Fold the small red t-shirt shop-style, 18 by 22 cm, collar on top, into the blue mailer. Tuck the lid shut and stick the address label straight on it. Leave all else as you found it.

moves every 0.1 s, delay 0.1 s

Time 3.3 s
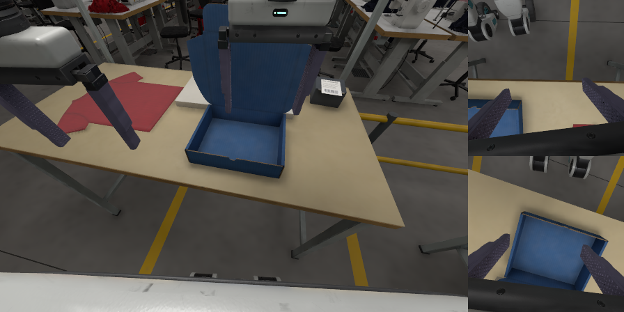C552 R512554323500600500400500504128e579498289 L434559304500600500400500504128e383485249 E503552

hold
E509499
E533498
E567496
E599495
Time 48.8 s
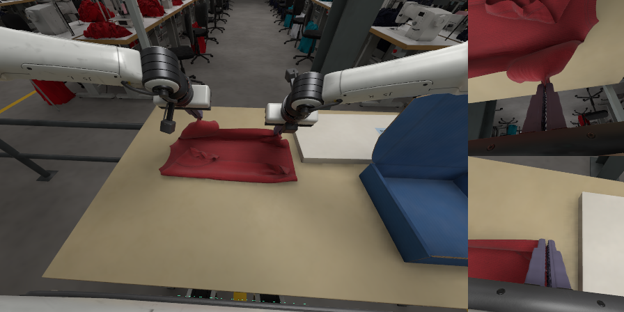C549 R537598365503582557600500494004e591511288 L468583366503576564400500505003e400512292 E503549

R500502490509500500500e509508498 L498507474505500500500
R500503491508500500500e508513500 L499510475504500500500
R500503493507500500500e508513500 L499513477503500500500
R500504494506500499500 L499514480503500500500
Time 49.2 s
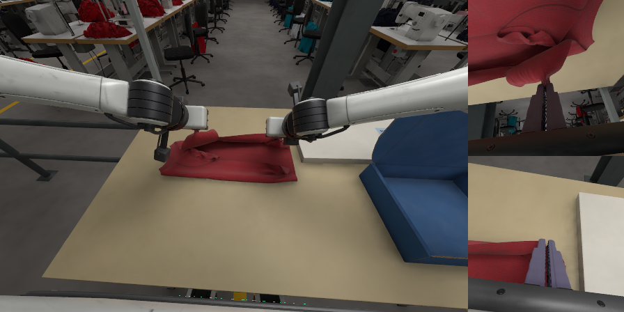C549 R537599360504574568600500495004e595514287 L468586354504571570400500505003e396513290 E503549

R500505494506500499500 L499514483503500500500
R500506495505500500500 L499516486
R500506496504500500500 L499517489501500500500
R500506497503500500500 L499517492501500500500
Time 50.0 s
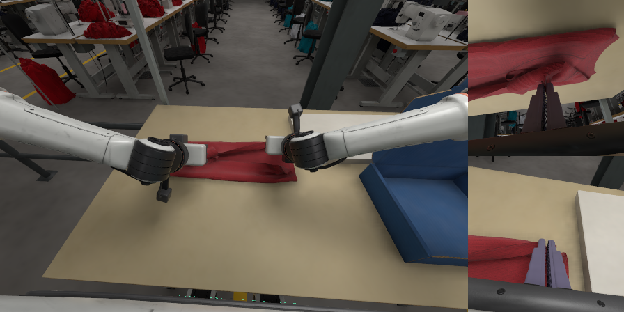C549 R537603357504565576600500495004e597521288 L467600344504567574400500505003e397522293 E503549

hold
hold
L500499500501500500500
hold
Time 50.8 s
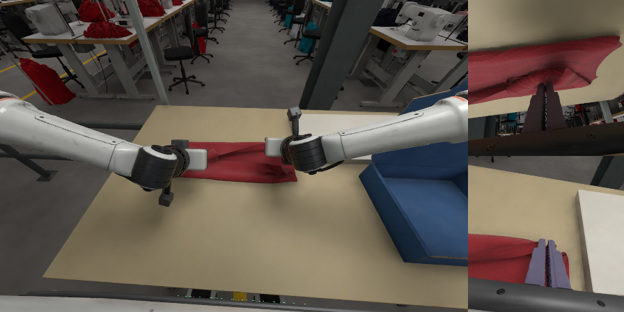C549 R537604356504564577600500495004e596522289 L467602343504567574400500505003e397523293 E503549

R501498503499500500500 L500487507499500500500
R500497503 L500486508
R500497504 L501485511
R500497504 L501484514
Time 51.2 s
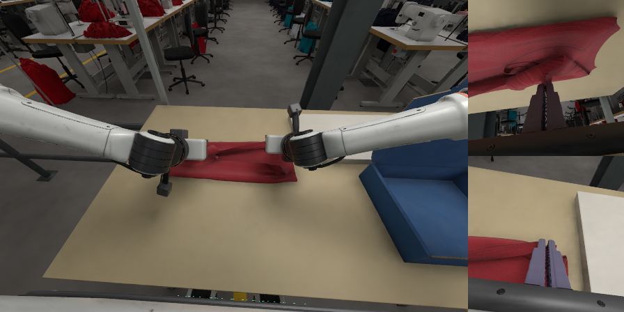C549 R537603358504565576600500495004e596521289 L467597347504567574400500505003e397520292 E503549

R501497505 L501485516499500500500
R501496505499500500500 L501486517
R501497506 L501487519
R501498506 L501489521
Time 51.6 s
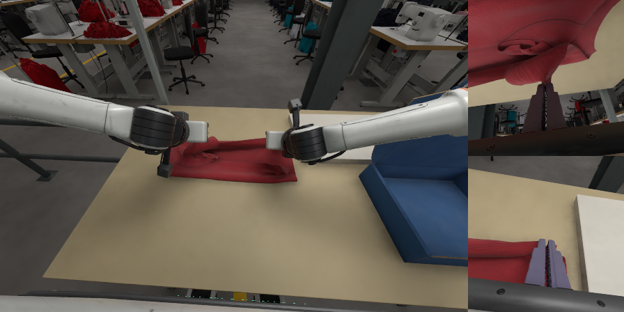C549 R537602360504565575600500495004e596520288 L468590354504568573400500505003e397516291 E503549

R501498505 L501492522
R501498505499500500500 L501493522499501500500
R501499506 L501495521e507495502
R500499505 L501496520500500500500
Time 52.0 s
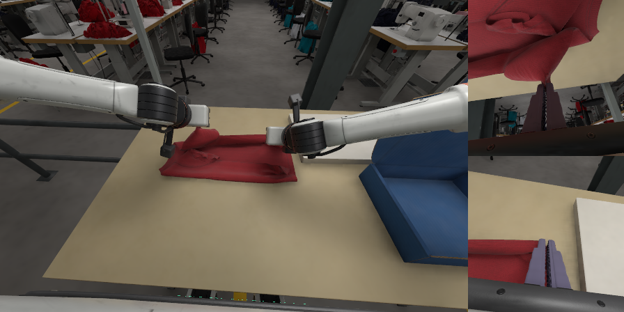C549 R538601362504566575600500495004e596520288 L468586364504569572400500506003e398515292 E503549

R501499505e498496500 L501498519
R501499504 L501499518
R500499504499500500500 L501500515499500500500
R500499503 L501501512
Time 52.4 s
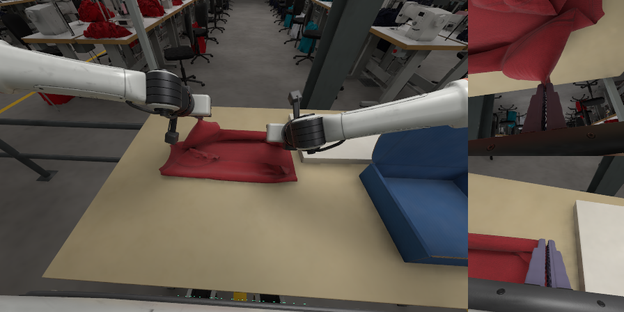C549 R538600364504567575600500495004e596519288 L468585372504569572400500505003e401514293 E503549

hold
L500500502
R500500500 L500499500
hold
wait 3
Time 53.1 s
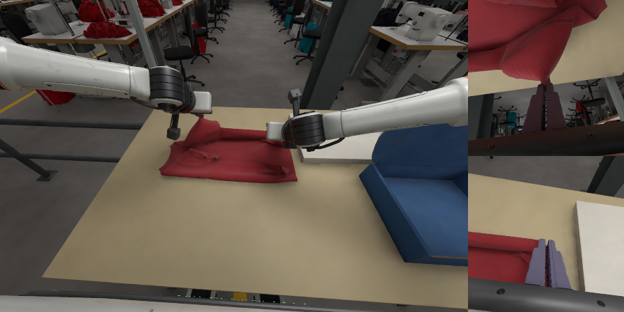C549 R538600365504567574600500495004e595518288 L469585374504569572400500505003e403514294 E503549

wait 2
R500500501 L500499504
R500501502 L500498507499500500500
R500501502499500500500 L501497510
R501501502 L501496512499500500500
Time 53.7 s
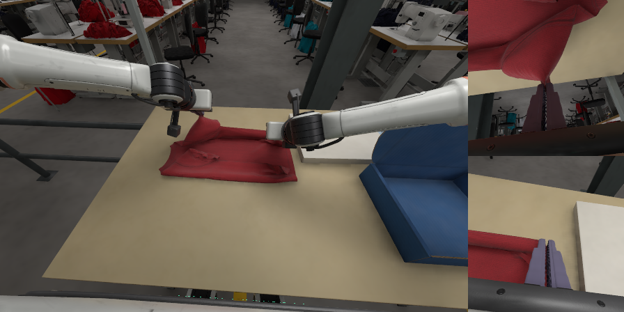C549 R538600366504567574600500495004e595519289 L469585376504570571400500505003e403514294 E503549

R501500503499500500500 L501496513498500500500
R501501503 L501497514498500500500
R500500503 L500498514498500500500
R500501502499500500500 L500498514
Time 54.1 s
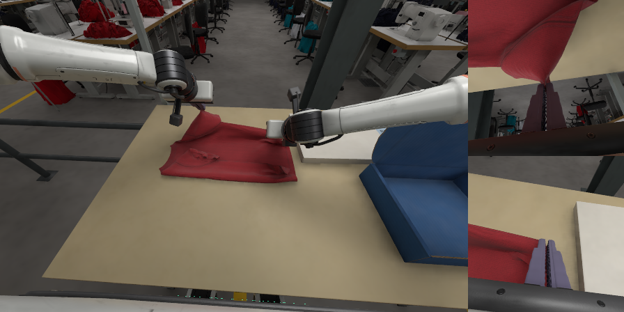C549 R538600367504568573600500495004e595518289 L469583382504572569400500505003e406514296 E503549

R500501502 L500499514499500500500
R500501503499500500500 L500500513499500500500
L500500511499500500500
R501500502 L499500509499500500500
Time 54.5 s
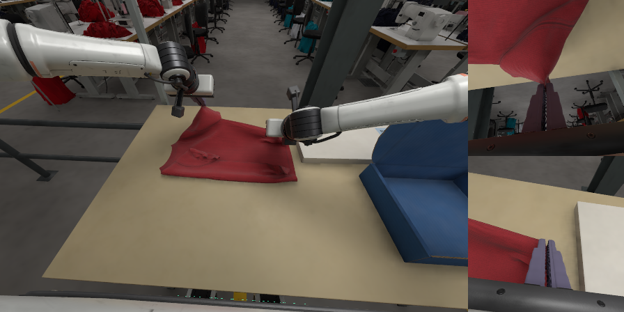C549 R538601368504569572600500495004e594519289 L469583388503574568400500505003e409515297 E503549

hold
L500500501
hold
hold
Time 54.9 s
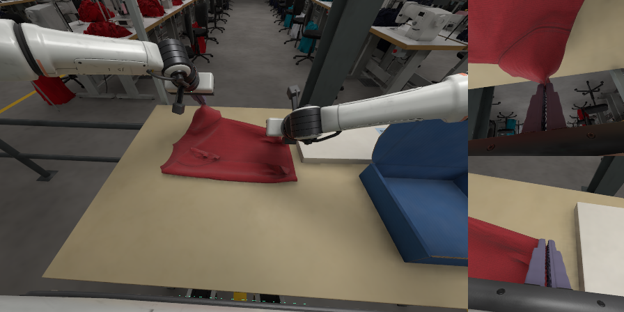C549 R538601368504569572600500495004e594519289 L469583390504574567400500505003e410516298 E503549

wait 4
R500500499 L500499496
R500499497 L499499492501500500500
R500499496 L499500488
R500499497501500500500 L499500487502500500500
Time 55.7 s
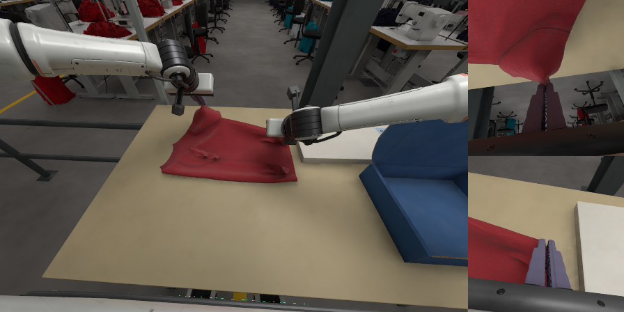C549 R538601368504569572600500495004e595519289 L469583388504574568400500505003e409515297 E503549

R500499496 L499500486
R499500495501500500500 L499502484502500500500
R499500495502500500500 L499503483502500500500e493496495
R499500495 L499504482502500500500
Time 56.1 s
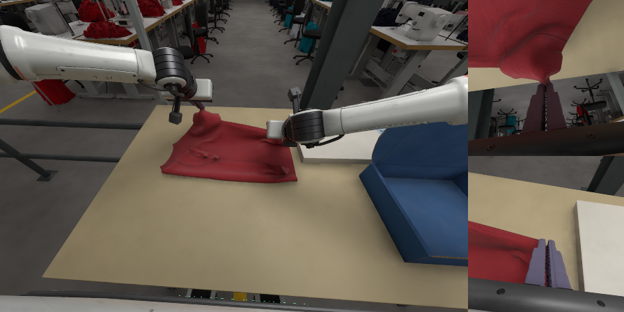C549 R538600366504568573600500495004e595519288 L469583382504572570400500505003e405514295 E503549

R500501495501500500500 L499504482502500500500
R499501495502500500500 L499505482502500500500
R499502495 L499507482502500500500
R500502495501500500500e500499500 L499509482502500500500
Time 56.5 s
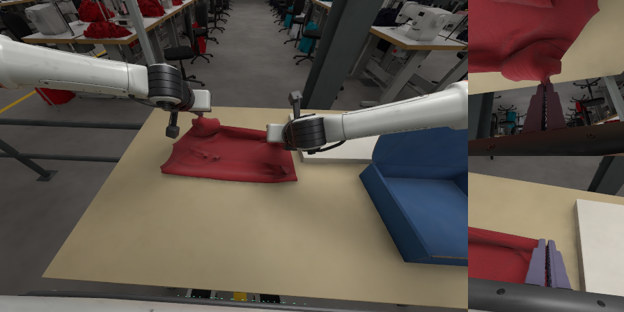C549 R538600364504566575600500495004e596520288 L468585374504569572400500505003e402514293 E503549

R500502495502500500500 L499510483502500500500
R499502494 L499510484502500500500
R499503495501500500500 L499511485502500500500
R499502496502500499500 L499512486503500500500
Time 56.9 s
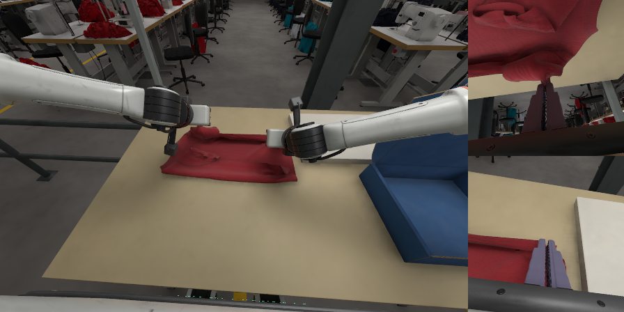C549 R538602361504565576600500495004e596520288 L468589366504566575400500505003e399516293 E503549

R499502496 L499512488
R499502496501500500500 L500512490502500500500
R500502496 L500512491502500500500
R500503496501501500500 L500511492502500500500
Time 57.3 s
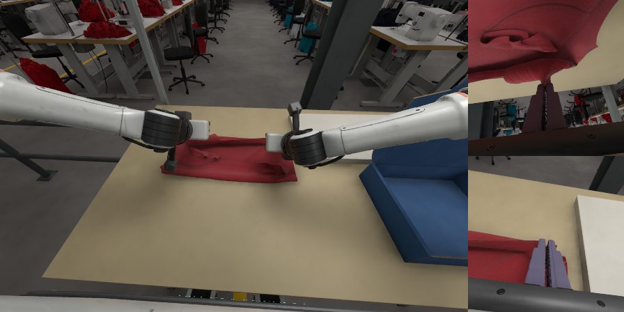C549 R537602359504563578600500495004e596521289 L467594361504564577400500505003e398520293 E503549

R500502497 L499510494
R499502498501500500500 L500509496501500500500
R500501499 L500506497
hold
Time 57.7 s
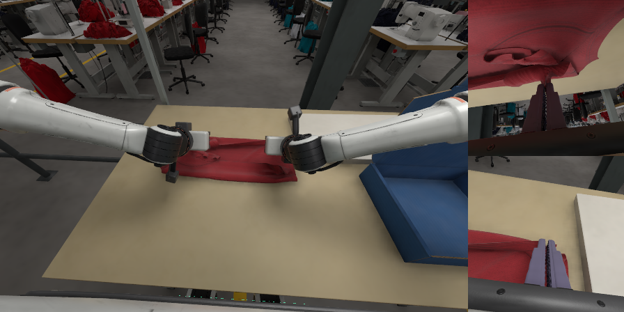C549 R537603358505562579600500494004e596523289 L467599358504562578400500505003e398523294 E503549

hold
hold
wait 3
R500501499 L500501498501500500500
R500501498 L500503496
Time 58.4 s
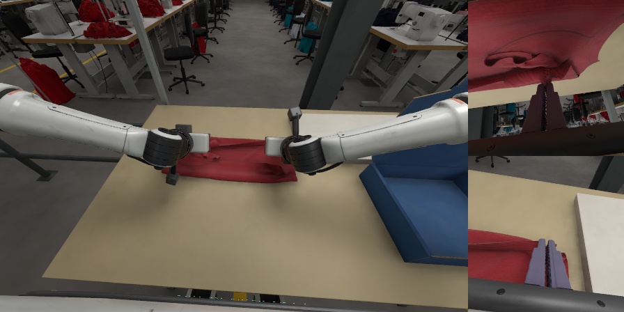C549 R537603358505561579600500494004e596523289 L467599358504562579400500505003e398524294 E503549

R500502497501500500500 L500504494
R500502497 L500504494501500500500
R500502497501500500500 L500504494
R500502497501500500513 L499504494501500500514
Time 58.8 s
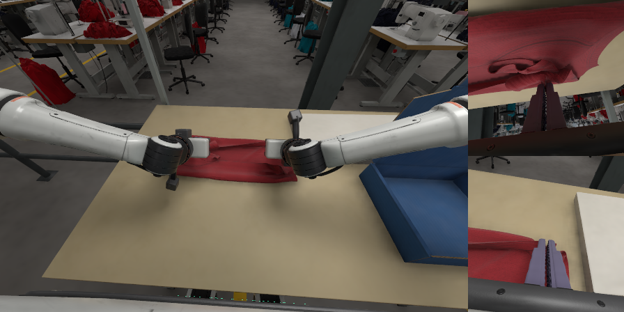C549 R537604357505561579600500494004e596524289 L467601355504560580400500505003e398525294 E503549

hold
hold
hold
hold
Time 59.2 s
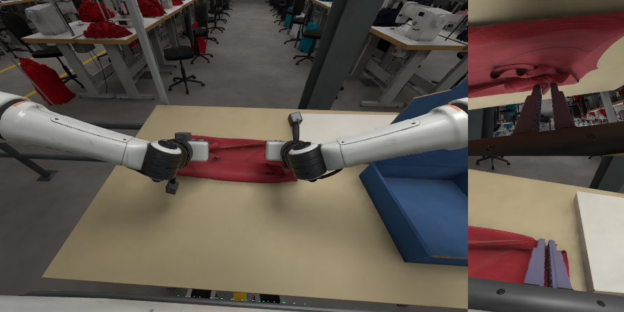C549 R537604356505560580600500494016e596524289 L467602354504560580400500505017e398526294 E503549

hold
R500500500500500500517 L500500500500500500517
hold
R500499500
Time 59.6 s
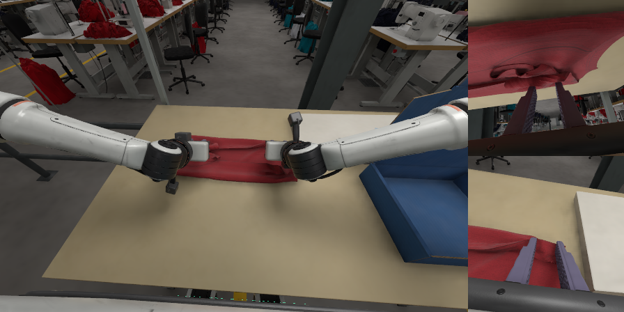C549 R537604356505560580600500494034e596524289 L467602354504560580400500505034e398526294 E503549

hold
hold
hold
R500499500 L500498500
R500495498 L500495497
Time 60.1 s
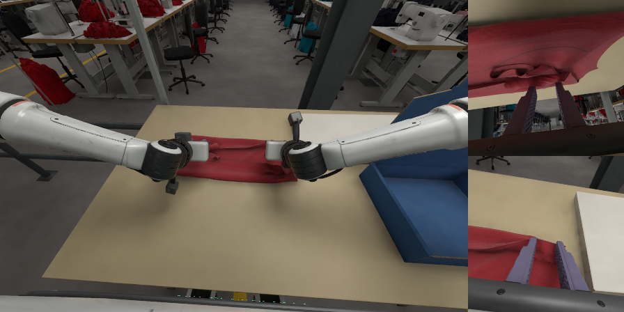C549 R537604356505560580600500494034e597524289 L467602354504560580400500505034e398526294 E503549

R501490495499500500503e501490497 L499491494499500500503
R503486494497500500500e504485494 L498487492498500500500
R505484494494500500504e507483491 L497485492496500500504
R508484496491500500500e509480488 L495484493493500500500
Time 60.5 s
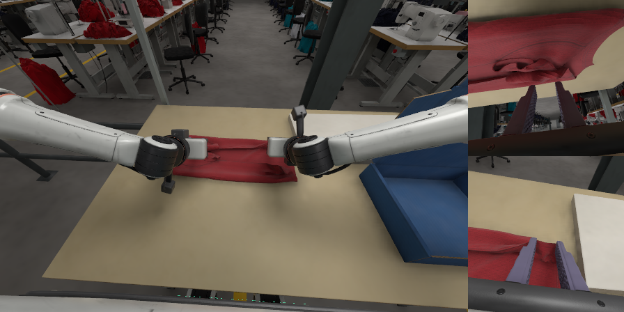C549 R538599354504563578600500494037e598520288 L466597351504562579400500505036e397523293 E503549

R510484498488500501500e510478486 L493484494490500501500
R511484499487500501500e508479486 L493483495489500501500
R512485500487500501504 L493482496490500500504
R511487501487500501500 L492484498490500500500e494483488
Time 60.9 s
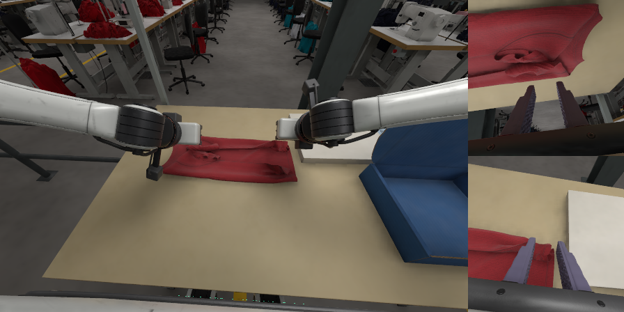C549 R542593353504575566600500495042e602511282 L463590349503572569400500505042e393515288 E503549

R511487502488500501500 L492485499491500501500
R510490502490500500500 L492488500492500501500
R508492501492500500500 L494490500493500500500
R504496501495500500500 L497494500
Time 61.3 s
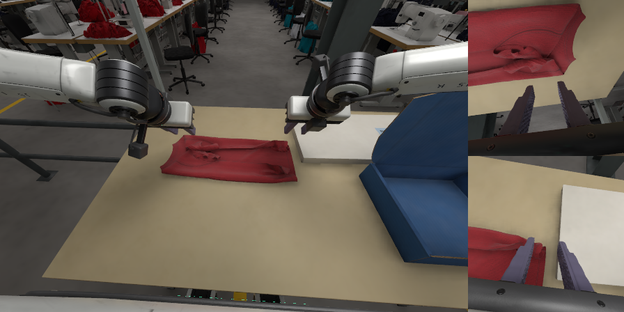C549 R547587354503585552600500495042e604507278 L460584348503581559400500505042e390509283 E503549

hold
R500500500
hold
L501501499
R498501500498500500500 L508501498499500501500
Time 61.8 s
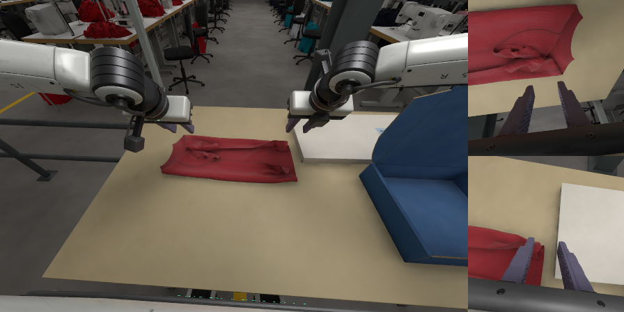C549 R548587354503587550600500495042e604507278 L460582348503582558400500505042e390509283 E503549

R496501500496500501500 L515500496498500501500
R496502501495500501500 L520500494498500501500
R495503501494500500500 L523501493498500501500
R494504501493500500500 L526501492497500500500
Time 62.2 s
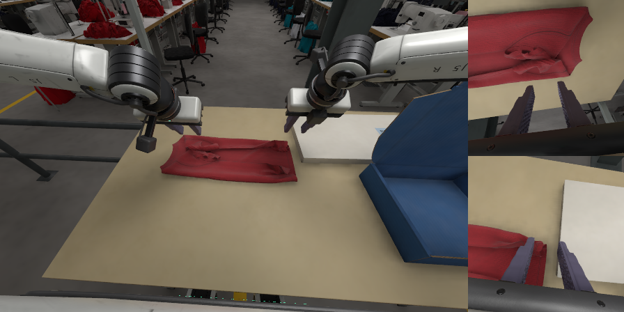C549 R546587354502590545600500495042e602507279 L467583346502583555400499505042e395507286 E503549

R494504500493500501500 L528502492496500501500
R494505500492500501500 L530502491496500501500e530492512
R494506500492500501500 L532502490497500501500
R495507500492500501500 L532502490497500501500
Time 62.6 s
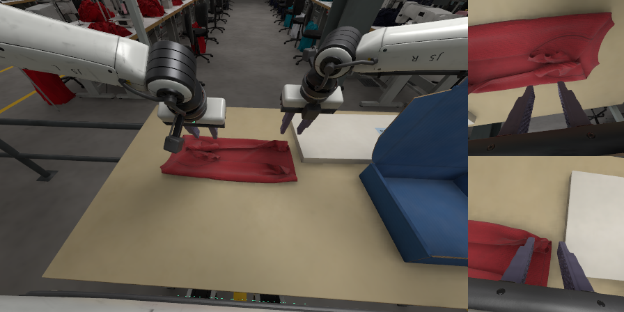C549 R543589354501594534600500495042e598508283 L479583342501586551400498505042e407504292 E503549

R495508499491500501500e489505509 L534503490496500501500
R496509499491500501500e488504509 L536503490496500501500
R497508499492500501500 L536504490496500501500
R498509498493500501500 L536504489496500501500
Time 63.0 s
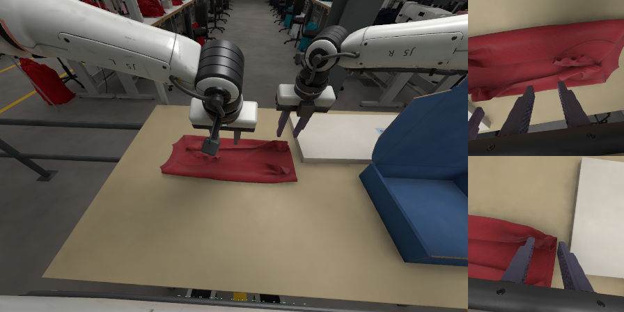C549 R541593354500598521600501494042e593511287 L495585338499589546400496505042e422503297 E503549

R498508499495500501500 L533504490497500501500
R499505499497500500500 L521503494498500500500e516514507
Le499525510
Le492529510
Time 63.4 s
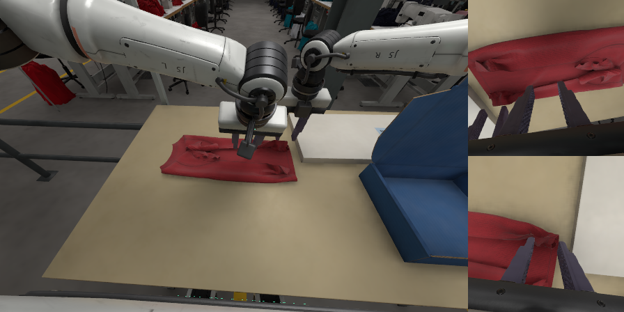C549 R541595354499599514600502494042e590513289 L506586334497591542400495505042e435506300 E503549

Le493530509
Le496531508
R500501501 L506501499e504529507
R500504501 L519504495498500501500
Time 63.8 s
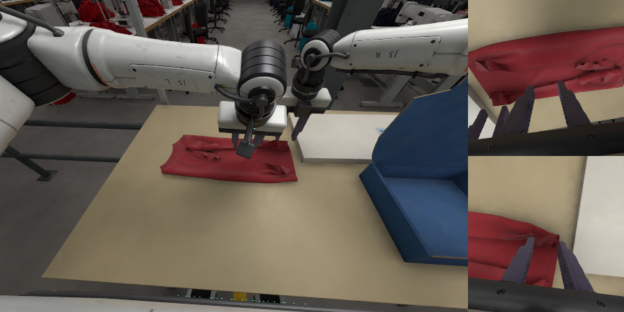C549 R541595354499599514600502494042e590513289 L506586335498591542400495505042e432520304 E503549

R500506500 L531506491497500501500
R500507500 L536507489497500501500
R500506500 L534509489496500501500
R500506500 L531510491497500501500
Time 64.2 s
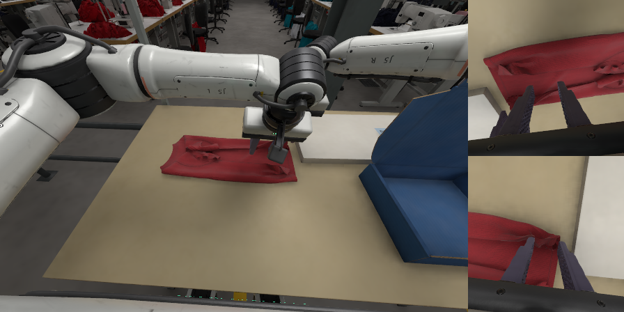C549 R540598354499599514600502494042e590514290 L519589331496593537400494505042e445525305 E503549

R500505500 L530511492498500501500
R500504500 L528512492
R500504500 L525513493
R500506500 L521514495
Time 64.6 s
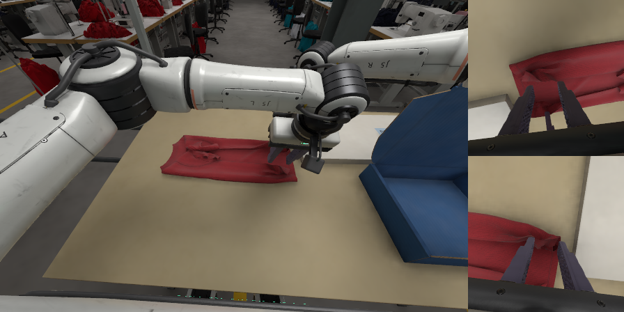C549 R540600354499599514600501494042e590515290 L532594327494594534400492505042e459527302 E503549

R500507500 L517516496
R500507500 L512517497
R500507500 L507515499
R500508500 L503511500
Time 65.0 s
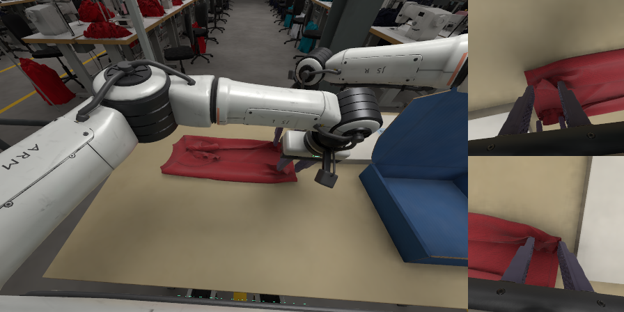C549 R541603354499599514600502495042e590517291 L539601326495594535400492505042e467531300 E503549

R500508500 L501508500
R500507500 L500507500
R499507500 L499508500
R500507500 L500508500
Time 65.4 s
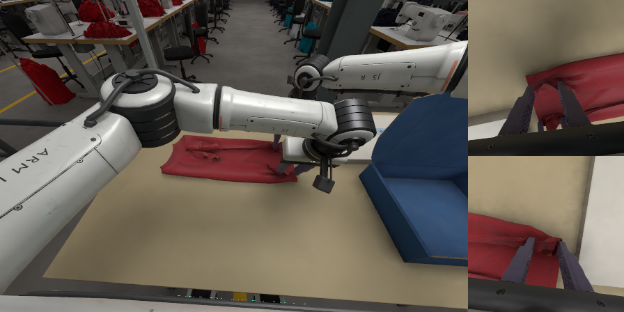C549 R541607354499599514600502494042e590518291 L539605326495594535400493505042e468534300 E503549

R500507500 L500508500
R500506500 L500508500
R500504500 L500506500
hold
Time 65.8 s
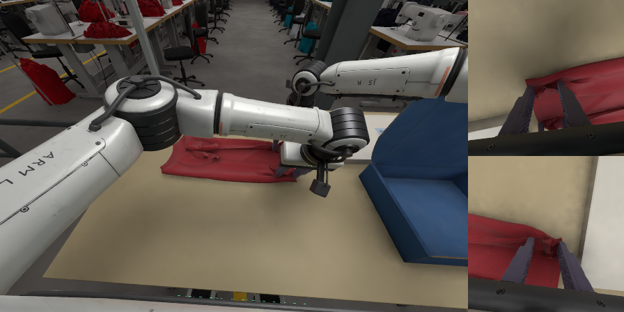C549 R540609354499599514600502494042e590520292 L539608326495594535400493505042e468535300 E503549

hold
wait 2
R499502500500500500494 L499502500499500500494
R498502501500500500490 L497502500499500500490
R497502501500500500490 L496502500500500500490
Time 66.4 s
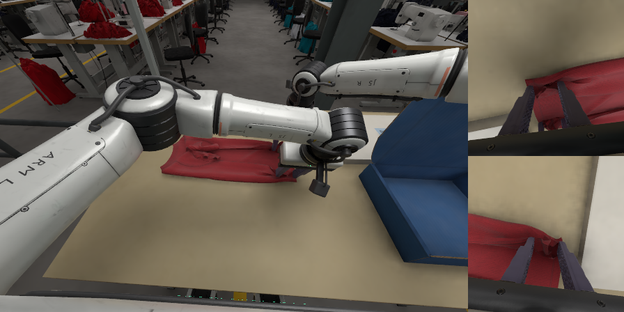C549 R540609354499599514600502494042e590520292 L539608326496594535400493505042e468535300 E503549

R497502500499500500490 L496502500500500501490
R497502500499500500490 L496502501500500501490
R497502500500500500490 L495502501500500501490
R497502500500500499490 L495502501500500500490
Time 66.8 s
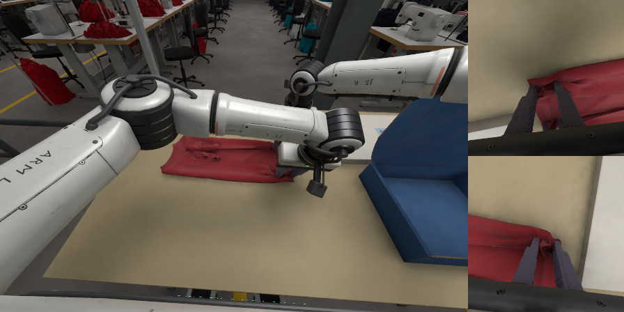C549 R539609354499599514600502494022e589520292 L538609326496594535400493505032e466535301 E503549

R496502500500500499490 L495502501500500500490
R495502500500500500493 L495502501499500501490
R495502500500499500493 L494502501499500501490
L495501501500500501490
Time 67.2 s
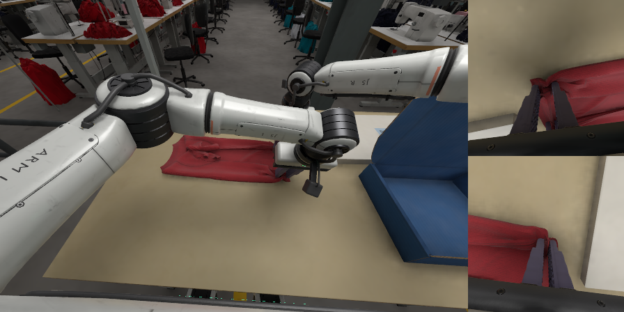C549 R537609354499599514600502494008e587520293 L536609326496594534400493506022e465535301 E503549

R498502500 L497501500500500500490
L499502500500500500494
L500502500500500501494
L500501500500500501495
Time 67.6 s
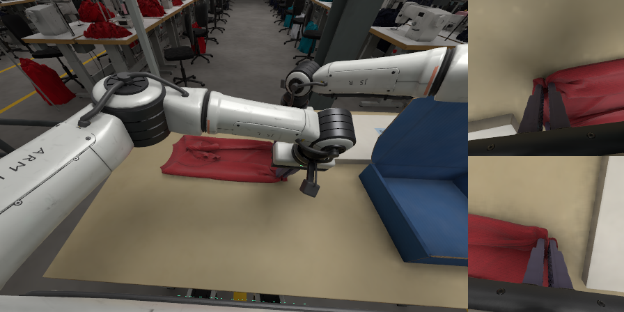C549 R537609354499599515600501495008e587520293 L535609326496594535400493506007e463535302 E503549

hold
L499502500
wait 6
R499494500 L499494500
R498487500 L498486500
